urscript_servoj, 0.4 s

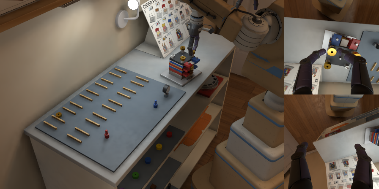R joints 132 10 -115 96 -69 38 84, 387 -134 267, 0 0 -100, 0 100 0, 126, tips 0 -74 146, 0 74 147. L joints 110 18 -114 100 -70 14 111, 396 171 134, 1 0 -100, -51 86 0, 30, tips 0 23 146, 0 -23 147. Torso joints 503. Base. Camera -542 1057 871, 66 -42 -62, -54 -84 0
servoj([2.3075, 0.1737, -2.0154, 1.6680, -1.2016, 0.6696, 1.4603]) # right
rq_move(0) # right
set_thumb([0.000, -0.074, 0.146]) # right
set_index([0.000, 0.074, 0.147]) # right
servoj([1.9227, 0.3063, -1.9812, 1.7372, -1.2175, 0.2509, 1.9416]) # left
rq_move(194) # left
set_thumb([0.000, 0.023, 0.146]) # left
set_index([0.000, -0.023, 0.147]) # left
set_torso([0.503])
set_base([0.000, 0.000, 0.0000])

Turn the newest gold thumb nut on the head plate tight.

servoj([1.9210, 0.3080, -1.9806, 1.7376, -1.2169, 0.2499, 1.9424]) # left
rq_move(213) # left
set_thumb([0.000, 0.019, 0.147]) # left
set_index([0.000, -0.018, 0.147]) # left
